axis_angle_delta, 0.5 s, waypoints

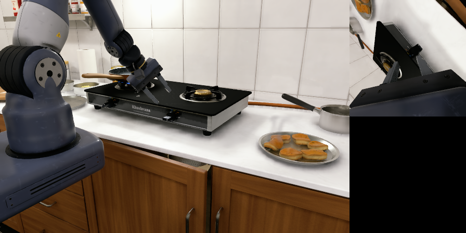R 476 -27 1008, 54 -28 -79, -69 40 -61, 50. Base. Camera -238 -602 1242, 76 56 -33, 58 -81 -1

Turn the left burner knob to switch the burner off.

position: -1.8 7.0 0.5; rotation: -0.68 0.15 0.72 50.2
base: 0.0 0.0 0.0
